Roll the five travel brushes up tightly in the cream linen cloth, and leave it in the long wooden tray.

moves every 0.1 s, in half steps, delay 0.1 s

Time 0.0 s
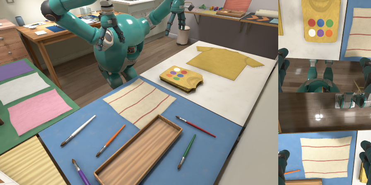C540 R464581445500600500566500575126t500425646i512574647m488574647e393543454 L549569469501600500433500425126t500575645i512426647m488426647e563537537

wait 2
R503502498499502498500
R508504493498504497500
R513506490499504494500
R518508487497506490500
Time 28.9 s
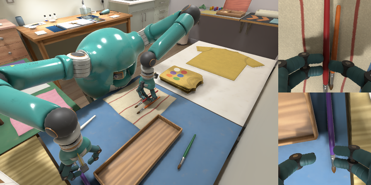C540 R455637305500600501428501431028t500477629i512522630m488522630e389571339 L511640402500600500573500431007t500514629i512490630m488491630e561547446

R496526493498498501500
hold
hold
R500500500
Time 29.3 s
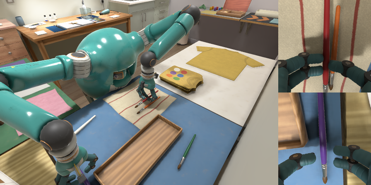C540 R454641303500600500429500430028t500477629i512522630m488522630e389571338 L511640402500600500573500431007t500514629i512490630m488491630e561547446

hold
hold
L500498500
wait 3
R496510509 L502510499
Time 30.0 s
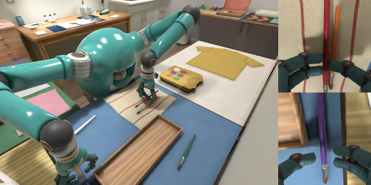C540 R454641303500600500429500430028t500477629i512522630m488522630e389571338 L511640402500600500573500431007t500514629i512490630m488491630e561547446

R493522516 L502520499
R492530514 L503522501
R496532509 L501516502t500497499m500502499
R499526505 L500510500t500499500i500501500m500501500
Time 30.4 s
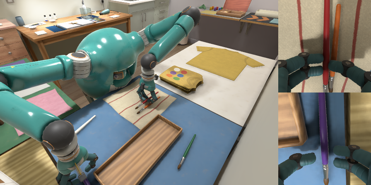C540 R453646306500600500429500430028t500477629i512522630m488522630e388572339 L511643402500600500573500431007t500514629i512490630m488491630e561549445

R498520501t500506500i500496500m500496500 Lt500501500i500499500m500499500
R500510500t500507500i500495500m500495500 Lt500502500i500498500m500498500
R502504499 L500496500t500504500i500496500m500496500
Ri500495500m500495500 L501480502t500505500i500495500m500495500
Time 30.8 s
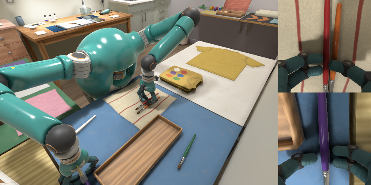C540 R453649306500600500429500430019t500482629i512519630m488519630e388572339 L511644402500600500573500431009t500516630i512489630m488490630e561549445

R500502500i500495500m500495500 L506462503i500492500m500492500
Rt500501500 L526448513m500493500
Rt500502500i500495500m500496500 L547446526e543498563
Rt500498500i500500501m500496500 L568458537e556510576
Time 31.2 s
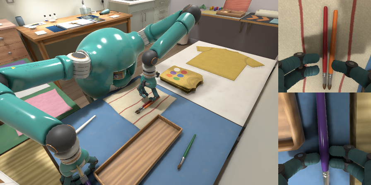C540 R453649306500600500429500430013t500484629i512514630m488514630e388572339 L515635404500600500573500431021t500520630i512482630m488482630e566547453

Rt500500499i500499500m500499500 L582472542
Rt500502498i500498499m500499499 L585482543
Rt500504498 L583486544
R500494500t500504499i500497499m500498499 L586486545
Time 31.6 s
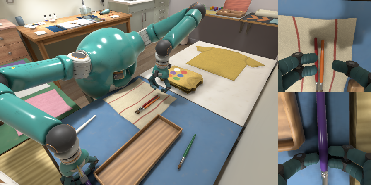C540 R453650306500600500429500430012t500484629i512513630m488513630e388572339 L532630413500600500573500431023t500521630i512481631m488481631e576549473

R500484500 L584486546
R501466502 L581488543e516512583
R504452507t500504499 L573490538e510510573
R515442526500506500500i500497499 L559490530e505508557
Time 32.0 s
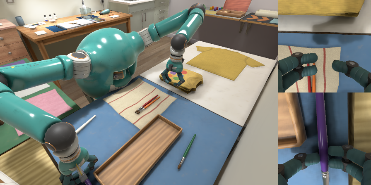C540 R453645307500600500429500430011t500485629i512513630m488513630e387571340 L550627422499600500573500431023t500521630i512481631m488481631e580553491

R528442548500512500500m500497499 L541492523
R538460566500522500500 L520496511
R545480573500532500500
R548494579502538499500 L502500499
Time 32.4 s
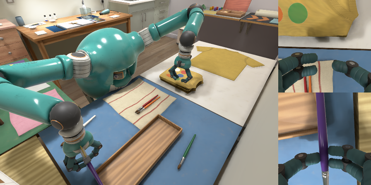C540 R459635318500600499421500439011t500485629i512513631m488513630e388570339 L557625426500600500573500431023t500521630i512481631m488481631e581554496

R549500580503538501500
R548500579503538501500e537494481
R548500579502538499500e540490481
R548500579502538499500
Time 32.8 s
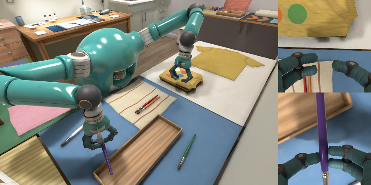C540 R469634335500600500407500463011t500485629i512513631m488513630e396569335 L557625426500600500573500431023t500521630i512481631m488481631e581553496

R546502580502538499500
R548500579500538500500
R548500579500538500500
R547500577502538499500e577484485
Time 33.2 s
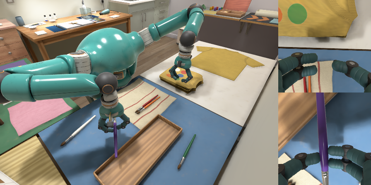C540 R479634351500600499401500490011t500485629i512513631m488513630e410568330 L557625426500600500573500431023t500521630i512481631m488481631e581554496

R546500580502538499500
R546498580502538499500
R548500579502538499500
R548500579502538499500
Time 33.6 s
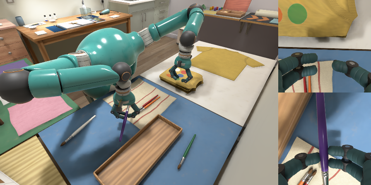C540 R489634368500600499401500517011t500485629i512513631m488513630e429564329 L557625426500600500573500431023t500521630i512481631m488481631e581554496

R548500579502538499500e600482513
R547500577503538501500e598478522
R545500578503538501500e599480531
R546500580500538500500e597480536
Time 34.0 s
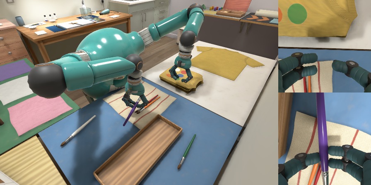C540 R499634385500600500410500544011t500485629i512513631m488513630e451560333 L557625426500600500573500431023t500521630i512481631m488481631e581553496

R545502578500536500500
R547508577502534499500
R544516572502528499500
R529528550502516499500
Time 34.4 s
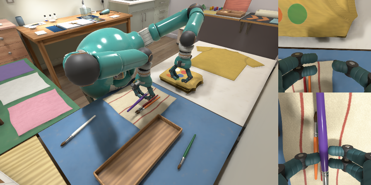C540 R509635402500600500424500565011t500485629i512513631m488513630e470558343 L557625426500600500573500431023t500521630i512481631m488481631e581554496

R515534526
R505524509
hold
hold
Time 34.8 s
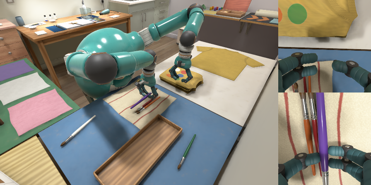C540 R512641407500600500427499569011t500485629i512513631m488513630e475561345 L557625426500600500573500431023t500521630i512481631m488481631e581554496

R500500500
R500502500
R501510497
R501518497
R501520497
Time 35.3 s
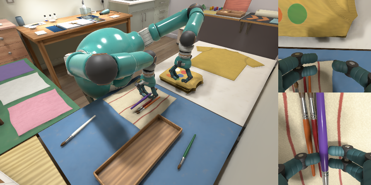C540 R512642407500600500427500568011t500485629i512513631m488513630e476562345 L557625426500600500573500431023t500521630i512481631m488481631e581554496

R499516498t500503499m500498500
R499510498t500501500i500499500m500499500
R500506500t500499500i500501500m500501500
Rt500498500i500502500m500502500e501490506
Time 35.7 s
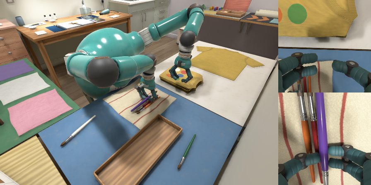C540 R512645407500600501427500568011t500485630i512513631m488513631e476564345 L557625426500600500573500431023t500521630i512481631m488481631e581554496

R500496500t500500499i500500499m500500499
R500476500t500499500i500501500m500501500 L500500500
R503458494t500492500i500509500m500508500
R517446469t500484500i500517500m500517500
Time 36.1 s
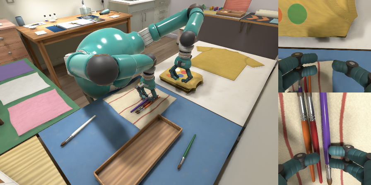C540 R512642407500600501427500568014t500483630i512514631m488514630e475560345 L557625426500600500573500431023t500521630i512481631m488481631e581554496

R531446445500498500500t500481506i500524510m500524510
R542464425500494500500t500482512i500518512m500519512
R548484412498494501500t500488511
R551496408498494501500t500493507i500507505m500507505
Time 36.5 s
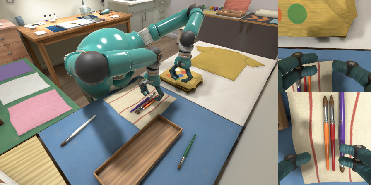C540 R519633394500600501425499566058t500463638i512537640m488537640e467560341 L557625426500600500573500431023t500521630i512481631m488481631e581554496

R549500409499494498500m500504503
R551500408499494498500t500498501
R551500408497494499500t500500501i500501501m500501501e499514494
R552500410497492499500t500501500e503510498
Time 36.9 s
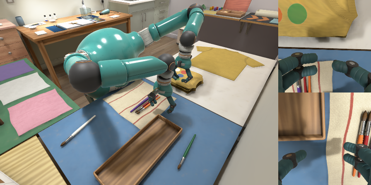C540 R530633375500600501422499563068t500458643i512542643m488542644e466564338 L557625426500600500573500431023t500521630i512481631m488481631e581554496

R550500411500492500500t500501500e512516500
R549500409500494500500t500499500e518518503
R549502409499494498500
R550500411497494499500
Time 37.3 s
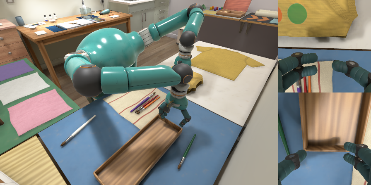C540 R541633355499600501419499559068t500458643i512542644m488542644e469568338 L557625426500600500573500431023t500521630i512481631m488481631e581554496

R550500411497494499500
R549504414499494498500
R546508420499494498500
R533518441
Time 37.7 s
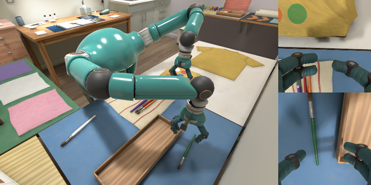C540 R552634337500600501417499555068t500457643i512542644m488542644e479574343 L557625426500600500573500431023t500521630i512481631m488481631e581554496

R521522465
R509516483
hold
hold
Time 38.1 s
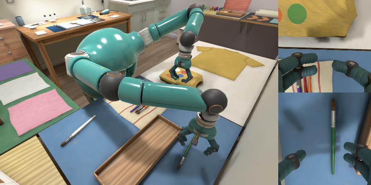C540 R556637330500600501416499554068t500457643i512542644m488542644e482577346 L557625426500600500573500431023t500521630i512481631m488481631e581554496

hold
Lt500502502i500498502m500498502
Lt500513511i500486511m500487511
Lt500533517i500467517m500467517
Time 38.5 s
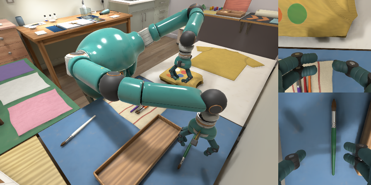C540 R556637330500600500416500554068t500457643i512542644m488542644e482577345 L557625426500600500573500431029t500524633i512478634m488478634e581554496

Lt500544515i500457515m500457515
Lt500539507i500462507m500461507
Lt500526499
Lt500513497i500486498m500486498
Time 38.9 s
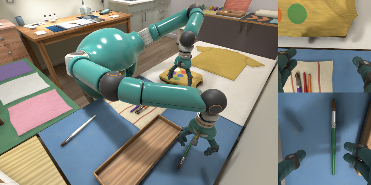C540 R556637330500600500416500555068t500457643i512542644m488542644e482577345 L557625426500600500573500431119t500569647i512433648m488433648e581554496

hold
hold
R503520501 Lt500489500i500508499m500508499
R505538501500502500500 Lt500487500i500511500m500512500
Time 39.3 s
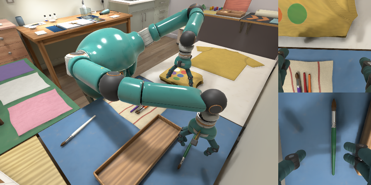C540 R556638330500600500416500555068t500457643i512542644m488542644e482578345 L557625426500600500573500431126t500573646i512428647m488428647e581554496

R505540501 Lt500487499i500511499
R503530501500502500500t500502497i500496495m500495495 Lt500492499i500510499m500510499
R502520499t500505492i500495493m500495493 Lt500494500i500511500m500510500
R501514497t500505493m500495493 Lt500495500i500512500m500510499
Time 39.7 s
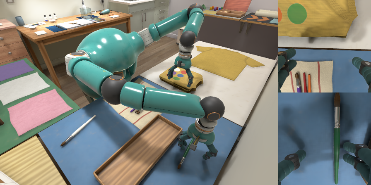C540 R557645330500600500417500556062t500459640i512538641m488538640e484581346 L557625426500600500573500431099t500559645i512443647m488443647e581554496

R501510497t500504494i500496493m500496493 Lt500495500i500512500m500511500
R502510499i500496493m500496493 Lt500494500i500512500m500511500
R503510498t500502498i500495494m500496494 Lt500493500i500512500m500512500
R503510498t500501498i500495496m500495496 Lt500492500i500512500m500512500
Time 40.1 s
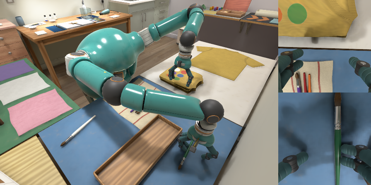C540 R557647330500600500417500556052t500464634i512533632m488533632e484583346 L557625426500600500573500431079t500552645i512457647m488455647e581554496

R503510498t500502497i500495499m500495499 Lt500491500i500512500m500512500
R503508498t500503496 Lt500491500i500512500m500512500
R500504500t500504497i500495500m500495500 Lt500491500i500512500m500512500
R497502502t500504499i500495500m500495500 Lt500491500i500505500m500511500
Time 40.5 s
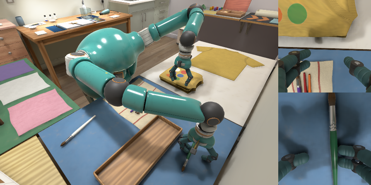C540 R557649330500600500417500556044t500467630i512528631m488528631e485584347 L557625426500600500573500431056t500542646i512470647m488469647e581554496

R493500504t500504500i500494500m500495500 Lt500488500i500505500m500505500
R493500504t500503500i500495500m500495500 Lt500488500i500504500m500504500
R495500503t500506500i500495500m500495500 Lt500488500m500502500
R495502503i500495500m500495500 Lt500498499i500504499m500504499
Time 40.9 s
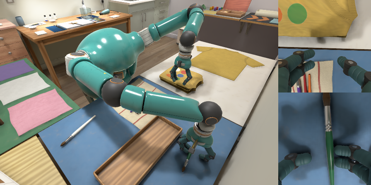C540 R556649330500600500417500556034t500471630i512522631m488522631e483583345 L557625426500600500573500431037t500529646i512476647m488475647e581554496

R495502503t500505500i500495500m500495500 Lt500497500i500501500m500501500
R495502503t500504500i500495500m500495500 Lt500498500i500502500m500502500
R495502503t500504500i500495500m500495500 Lt500493499i500504499m500504499
R494502506t500504500i500495500m500495500 Lt500499500i500501500m500501500
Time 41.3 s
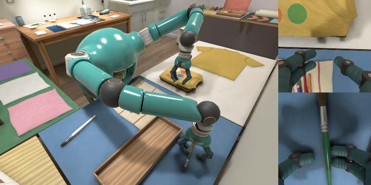C540 R555650331500600500417500556023t500477630i512516631m488517631e482583344 L557625426500600500573500431030t500525645i512478646m488478646e581554496

R494500506t500505500i500495500m500495500 Lt500499500i500499500m500499500
R495500503t500505500i500495500m500495500
R497502502t500505500i500495500m500495500
R497502502t500505500i500495500m500495500
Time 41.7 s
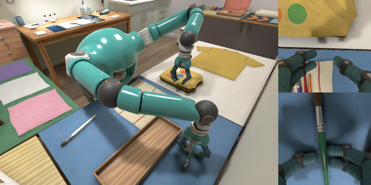C540 R554650332500600500417500556012t500482630i512511631m488511631e480582343 L557625426500600500573500431030t500524645i512478646m488477646e581554496

Rt500505500i500495500m500495500 Li500499500
Rt500500499i500498500m500495500
Rt500501499i500499499m500499499
Rt500503497i500498498m500498498
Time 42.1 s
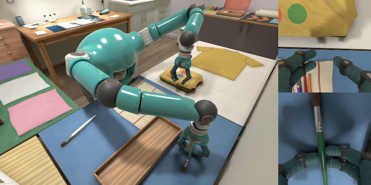C540 R554649332500600500417500556008t500483630i512508631m488508631e480582343 L557625426500600500573500431030t500524645i512477646m488477646e581554496

Rt500505497
Rt500506497i500496498m500497498
Rt500505499
hold
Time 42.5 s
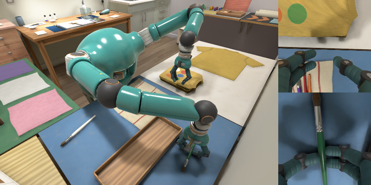C540 R554650332500600500417500556007t500485629i512508630m488508630e480582343 L557625426500600500573500431031t500524645i512477646m488477646e581554496

hold
hold
hold
R500494500
R500486500
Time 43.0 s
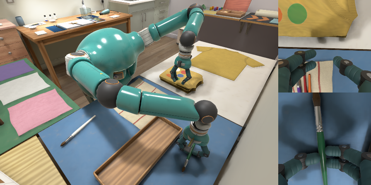C540 R554650332500600500417500556007t500485630i512508630m488508630e480582343 L557625426500600500573500431031t500524645i512477646m488477646e581554496

R499468503
R495452507
R484440528500502500500
R469440550500504500500e463450484
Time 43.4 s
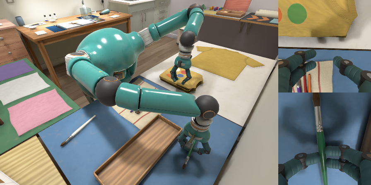C540 R553642333500600500417500556006t500485630i512508630m488508630e478577342 L557625426500600500573500431031t500524645i512477646m488477646e581554496

R456458572500504500500e457452481
R450480585500506500500
R446496589501506502500
R446498589503506501500
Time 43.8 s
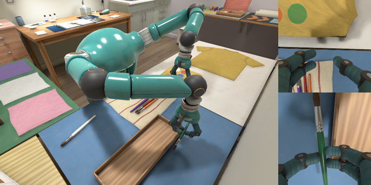C540 R543634349500600499419501559006t500485630i512508630m488508630e468569338 L557625426500600500573500431031t500524645i512477646m488477646e581554496

R444500590503506501500
R445500592501506502500
R446500594501504502500e489480502
R445500592501506502500e494476506
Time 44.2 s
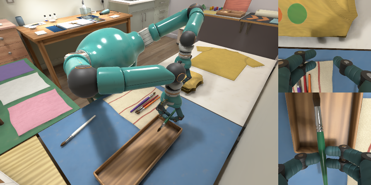C540 R531634368500600499422501562006t500485630i512508630m488508630e464565337 L557625426500600500573500431031t500524645i512477646m488477646e581554496

R444502590503506501500e498476508
R444502590503506501500e506482510
R445500592501506502500
R447502591501506502500
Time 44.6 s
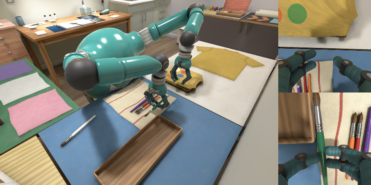C540 R519634388500600500425500566006t500485630i512508630m488508630e465560339 L557625426500600500573500431031t500524645i512477646m488477646e581553496

R449510587
R453518578500504500500
R468528553e530498520
R484534528503502501500e520506511
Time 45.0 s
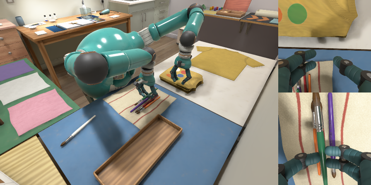C540 R508637405500600499427501568006t500485630i512508630m488508630e472558344 L557625426500600500573500431031t500524645i512477646m488477646e581554496

R493524508e508508502
Re502506499
hold
hold
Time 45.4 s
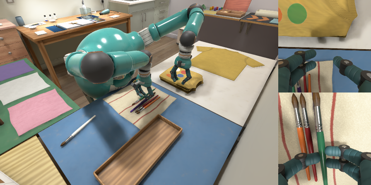C540 R507641407500600500427500568006t500485630i512508630m488508630e473560344 L557625426500600500573500431031t500524645i512477646m488477646e581554496

R503510501
R503520501
R502522499
R502516499t500503498i500497499m500498499
